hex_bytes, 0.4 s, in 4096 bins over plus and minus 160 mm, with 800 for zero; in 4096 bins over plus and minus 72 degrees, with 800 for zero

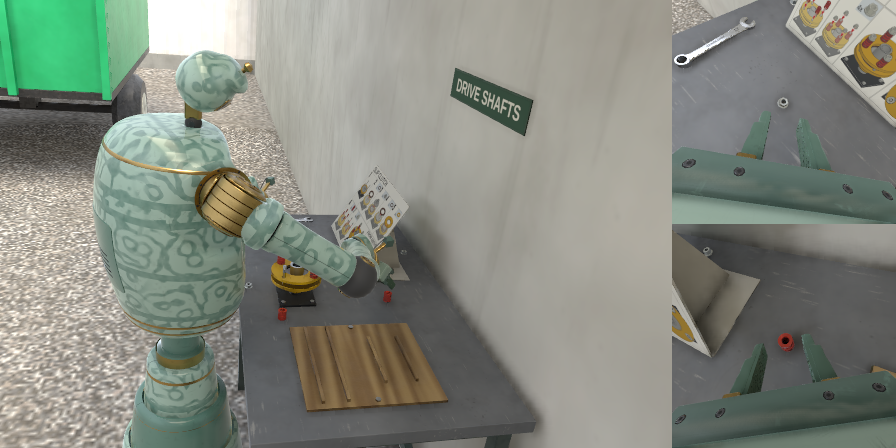R 224 810 1447, 49 71 51, 72 0 -70, 44. L -120 777 1738, 47 71 52, 74 0 -67, 33. Base. Camera 890, 4 40 91, 100 -10 0

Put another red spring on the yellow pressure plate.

75D7F9A0C80080080098F800800800800800800B39800800800
